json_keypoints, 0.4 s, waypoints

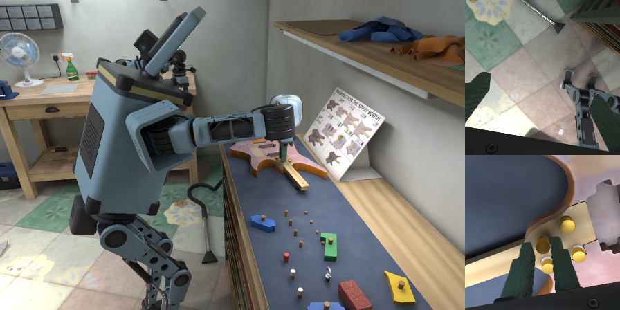R 538 -219 83, 1 -1 -100, 41 91 -1, 19. L 374 415 191, 1 0 -100, -2 -100 0, 110. Base. Camera -233 -1136 711, 45 77 -46, 86 -51 -2
{"right": {"points": [537.8, -217.7, 203.4, 530.4, -236.6, 83.5, 546.5, -201.0, 83.3]}, "left": {"points": [373.1, 414.7, 310.5, 373.3, 349.8, 190.5, 375.4, 479.7, 190.6]}, "base": [0.0, 0.0, 0.000]}

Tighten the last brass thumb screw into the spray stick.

{"right": {"points": [537.2, -218.1, 203.3, 547.4, -235.9, 83.4, 529.4, -201.2, 83.1]}, "left": {"points": [373.0, 414.9, 310.8, 373.3, 349.9, 190.7, 375.4, 479.9, 190.8]}, "base": [0.1, 0.1, 0.000]}
